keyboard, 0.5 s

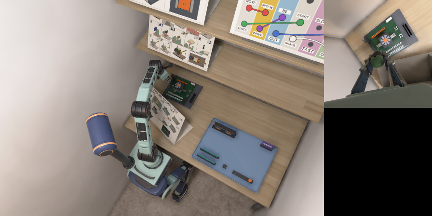R -277 1596 977, 10 97 20, 62 10 -78, 31. Base. Camera 1800, -18 89 42, 98 19 0

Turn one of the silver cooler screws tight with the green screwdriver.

> s1 k6 q58 l12 x7
